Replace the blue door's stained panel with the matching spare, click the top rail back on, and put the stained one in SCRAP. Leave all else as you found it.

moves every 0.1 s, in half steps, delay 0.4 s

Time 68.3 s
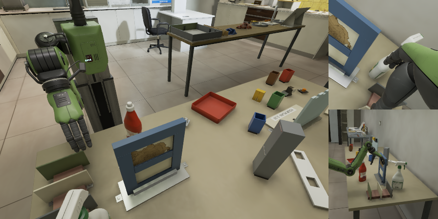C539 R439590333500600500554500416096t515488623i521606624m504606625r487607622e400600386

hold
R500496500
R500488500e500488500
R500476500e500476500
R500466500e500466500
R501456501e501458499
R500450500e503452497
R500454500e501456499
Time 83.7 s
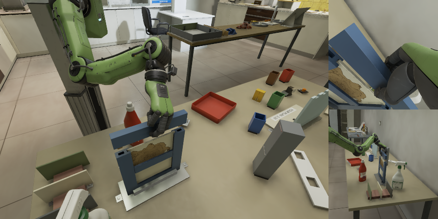C539 R494583330463591480547500412015t516530624i524560625m506560625r490542556e432562379

R512554581504466502500t500512497i499492497m499493497
R514560573504466500500t500512497m500494497
R515562571504464500500t500512497i499494498m500495498
R513562570504464500500t501512497
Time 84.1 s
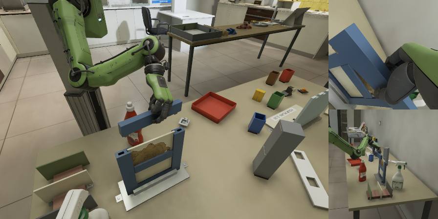C539 R494587349465589472564501423016t516529624i523561625m506561625r490543556e427569383

R511562569504464500500i499495499
R509562568504464497500t501511497
R508562567504464497500
R505564568504464497500
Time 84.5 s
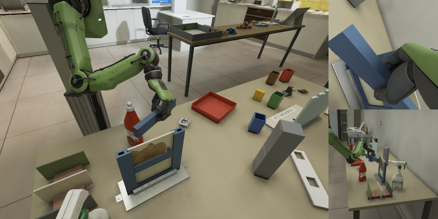C539 R497601364473590465582503443017t515528624i523560625m506560625r490543556e421579390

R506564571504464497500
R506564571503464499500
R503568572501464498500t500510497
R502572569502464496500
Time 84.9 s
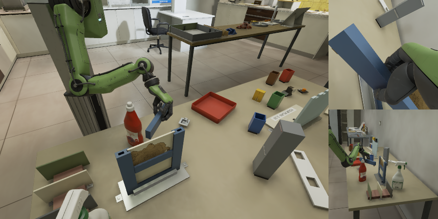C539 R499614378484591462594503467017t516528624i523561626m506560625r490543556e414587398

R501576564499466497500
R500572547497472496500
R500568530497478496500
R501562516498488499500
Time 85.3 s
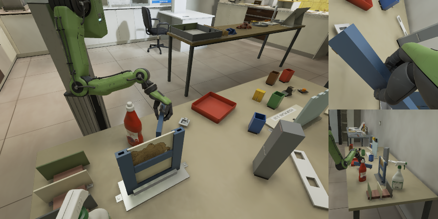C539 R500629393496592460600502494017t516528624i523560626m506560625r490543556e407594409

R499552506
R499528502
R501508503500500500500
hold
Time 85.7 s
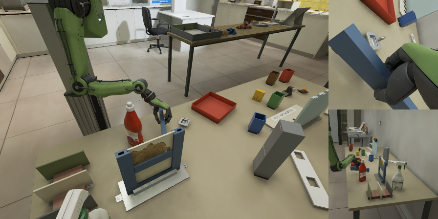C539 R501644402505591458599500513017t516528624i523560626m506560625r490543556e402598418

hold
hold
hold
R500504500501502498500
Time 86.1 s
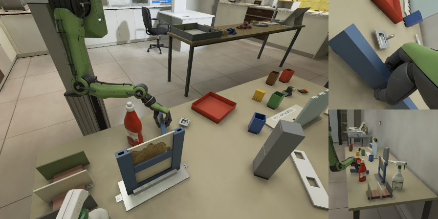C539 R501650402505591459599501515017t516528624i523560626m506560625r490543556e402598420

R500510500
R498514499503502499500
R498512499
R500506500
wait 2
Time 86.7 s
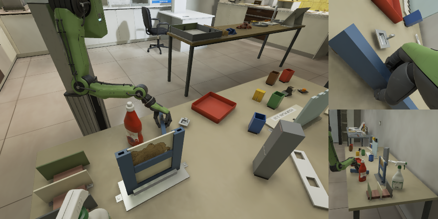C539 R501651402506591459599500514017t515528624i523560626m506560625r490543556e402598420

R500502500t500508499i500496499m500497499
Rt500503500i500499500m500499500
Rt500499500i500501500m500501500
Rm500501500
Ri500501500
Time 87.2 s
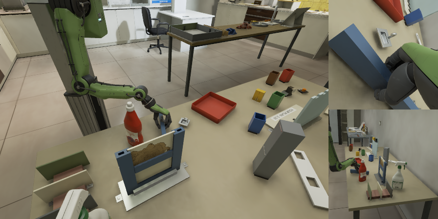C539 R501652402506591460599500513017t515528624i523560626m506560625r490543556e402598421

hold
hold
R500500500t501497500i500503500m500503500
hold
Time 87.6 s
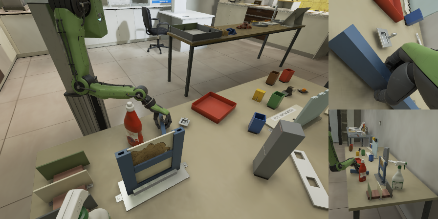C539 R501652402506591460599500513020t515526624i524561626m506562625r490543556e402598421

Rt500498500i500504500m500504500r500499501
Rt500501500i500504500m500503500r500498505
Rt500502500r500497506
Rr500498506
Rm500501500r500499505
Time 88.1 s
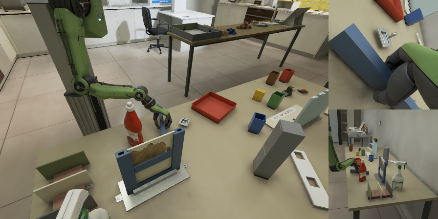C539 R501653402506591460599500513026t516524624i524564626m506564625r490543556e402598421

Rr500500504
hold
R500498500t499494501i500506500m500507500
R500494500
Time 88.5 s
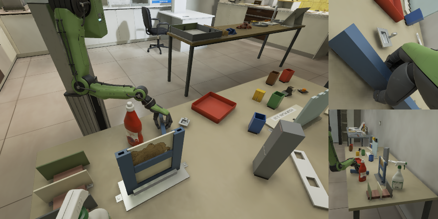C539 R501653402506591460599500513027t516526624i524568626m506567625r490540563e402598421

R500482500m500505500
R499466502500502500500t500498500
R500452500498502499500
R500444500498502499500
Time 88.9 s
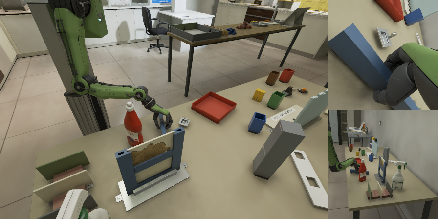C539 R501652402506591460599500513034t515523625i524571626m506571625r490540566e402598421

R499434488500510500500t500506500i500494500m500495500
R501422471502520501500
R502418454502528501500m500495500
R500420439502532501500t500505499i500497499m500498499
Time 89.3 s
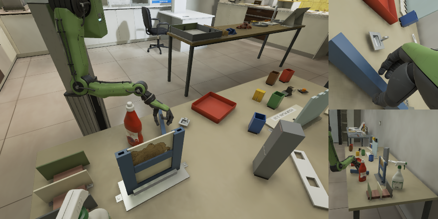C539 R501644402506591459599499512039t515520625i524574626m506574625r490540566e401598419

R500422430499534502500t500500499i500500499m500499500
R501424424497536501500t500499500
R500426423495536502500i500501500
R498426422495536502500
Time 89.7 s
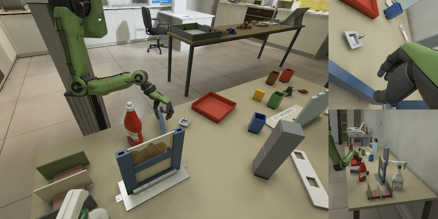C539 R501628395499592460600499496028t515526625i524568626m506569625r490540566e404595412

R496426421494536499500
R493428422494536499500
R490428420493536501500
R487430421493534501500
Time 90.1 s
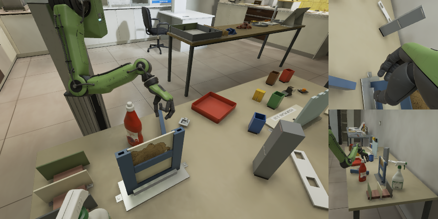C539 R500611379487591460595500470028t515525624i524568625m506568625r490540566e412589400

R488434419494536499500
R487438417496536498500
R486452411498536499500
R486472407501536498500
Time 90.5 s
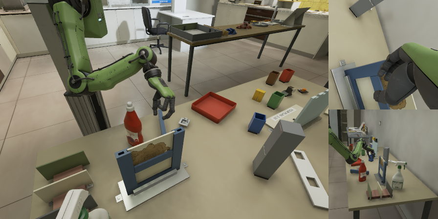C539 R498596362477589461583498445028t515525625i524568625m506568625r490540566e419580390

R487496412504534497500
R489522426508530497500
R492540451508522497500t500503499m500499499
R496548478505512498500t501507499i500498500m500497499r500500499
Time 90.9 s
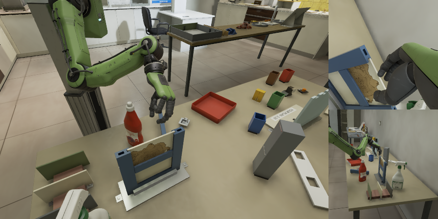C539 R496584343467589467565496424028t515525625i524568625m506568625r490540566e426570382

R498552495t500505500i500496500m500495500r500500501
R499552502501500498500r500500501
R499540502501498498500t500502500i500496500m500496500
Rt500503500i500496500m500495500
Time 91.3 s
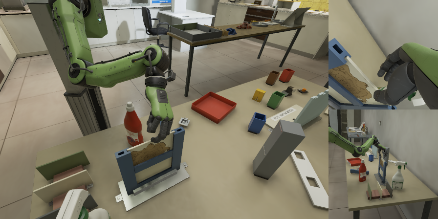C539 R494588330463590478549499413027t515526624i524568625m506568625r490540566e430564380

Rt500504500i500496500
Ri500496500m500496500
Rt500504500i500496500m500495500
R499500502t500504500i500496500
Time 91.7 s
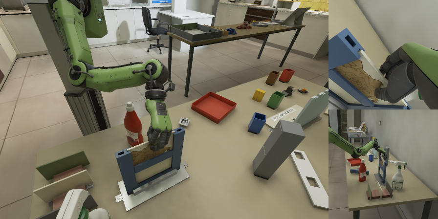C539 R493599330464591480548500412016t515532624i524563625m506562625r490540566e429567382

Rt500504500i500496500m500495500
Rt500499500i500496500m501500500
Ri500495500
Rt500505499i499499500m500497499r500500499
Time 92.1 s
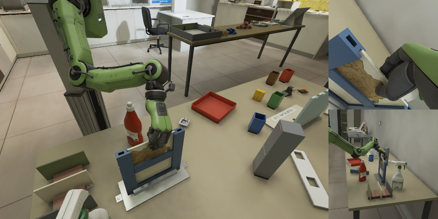C539 R494599330464591480548500412006t515536624i524558625m506556625r490540566e429567382

Rt500510497i499497498m499495498r500500497
R499486502498502499500t501512497i498496498m499494498
R499462502t501510497r500500497
R502442501496502498500t501510497i499495498r500500497
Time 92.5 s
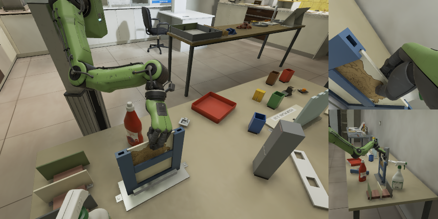C539 R494599330464591480548500412005t515535624i524555626m507556625r490540566e429567382

R500434500498504499500m499494497r500500497
R500436500499502502500r500500497
R502446501502496505500
R504450500503494508500r500501497
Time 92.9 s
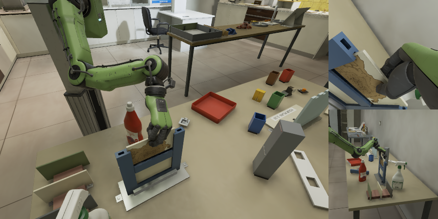C539 R493594330464591480547499412002t515538624i523555625m507555626r490540563e429566381

R505450498505494507500
R502448501501496503500
R495446509491498495500r500501498
R492458511489498492500
